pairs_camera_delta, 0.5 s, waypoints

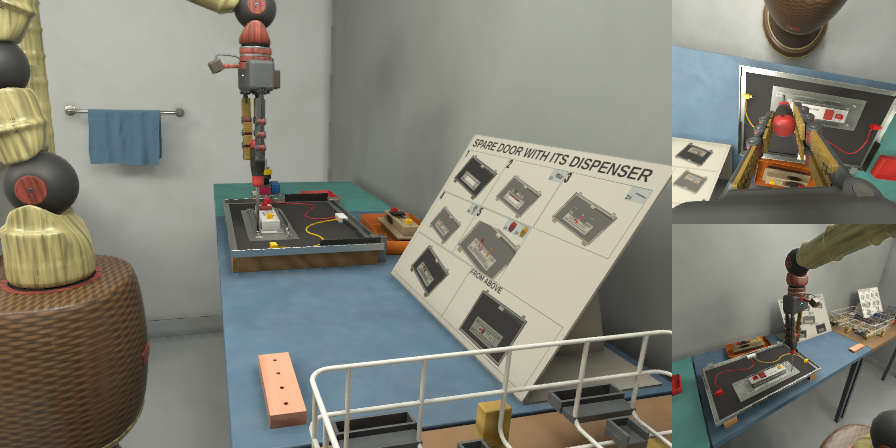R -165 -152 1039, -3 97 24, -43 -23 87, 30. Camera 301, 2 -97 -25

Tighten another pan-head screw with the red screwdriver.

position x=+0 y=+1 z=+1 rotation rx=-1.5 ry=+65.3 rz=+16.4 grip=-30
